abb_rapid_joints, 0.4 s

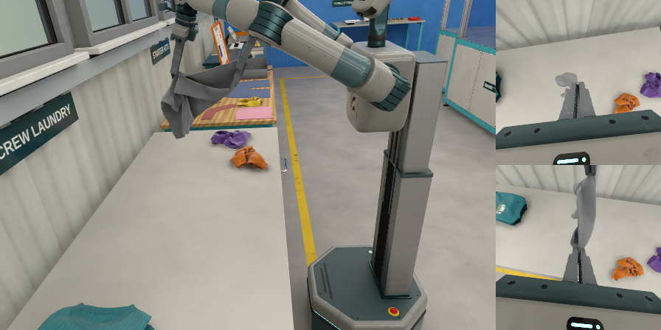R joints 129 13 -88 104 98 -84 92, 550 65 1377, 50 12 -86, 6 -99 -10, 4. L joints 123 13 -104 58 109 -82 43, 787 75 1379, 37 -10 -92, -4 -100 9, 6. Torso joints 797. Base. Camera 440 1348 1632, 7 -89 -46, -100 -5 -6
T_ROB_R: MoveAbsJ [128.6,13.1,-88.5,104.5,98.5,-84.3,91.6], vmax, fine, tool0;
T_ROB_R: g_MoveTo 3.7;
T_ROB_L: MoveAbsJ [122.8,13.1,-104.3,58.0,109.3,-81.8,42.7], vmax, fine, tool0;
T_ROB_L: g_MoveTo 6.2;
Set_torso [797.3];
Set_base [0.0,0.0,0.0];

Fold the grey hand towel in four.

T_ROB_R: MoveAbsJ [128.6,13.1,-88.5,104.4,98.5,-84.3,91.7], vmax, fine, tool0;
T_ROB_R: g_MoveTo 0.0;
T_ROB_L: MoveAbsJ [122.9,13.1,-104.3,58.1,109.3,-81.8,42.7], vmax, fine, tool0;
T_ROB_L: g_MoveTo 7.0;
Set_base [0.0,-0.1,0.0];
